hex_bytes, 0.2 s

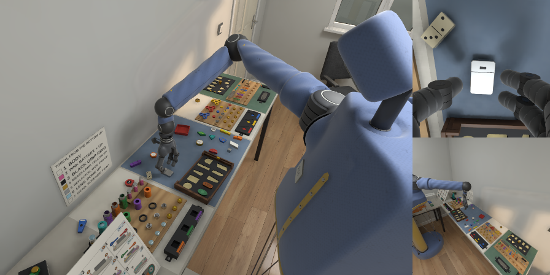R -129 1023 993, -1 100 0, 51 0 86, 47, tips 0 -35 177, 15 34 178, -15 34 178. Base. Camera 1901, 5 63 77, 100 -7 0

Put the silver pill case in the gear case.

7FE806812800800800B1E800800800800800800800800800800800800
